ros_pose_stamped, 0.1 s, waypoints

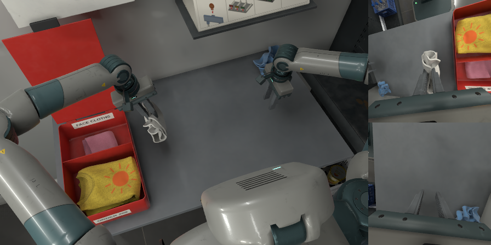R 609 -366 142, 8 0 -100, 100 1 8, 40. L 608 95 269, 1 -26 -97, -1 97 -26, 13. Base. Camera -9 117 1126, 54 -12 -83, -29 -95 -6
right_pose: {position: {x: 0.6090, y: -0.3662, z: 0.1422}, orientation: {x: 0.704, y: 0.709, z: 0.028, w: 0.030}}
right_gripper: {position: 0.0398}
left_pose: {position: {x: 0.6075, y: 0.0950, z: 0.2690}, orientation: {x: -0.004, y: 0.992, z: -0.129, w: 0.003}}
left_gripper: {position: 0.0130}
base: {forward: 0.0000, left: 0.0000, turn_left: 0.000}

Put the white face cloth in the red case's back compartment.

right_pose: {position: {x: 0.6097, y: -0.3677, z: 0.1418}, orientation: {x: 0.705, y: 0.709, z: 0.030, w: 0.029}}
left_pose: {position: {x: 0.6070, y: 0.0942, z: 0.2686}, orientation: {x: -0.002, y: 0.992, z: -0.126, w: 0.003}}
left_gripper: {position: 0.0000}
base: {forward: 0.0011, left: 0.0193, turn_left: -0.001}
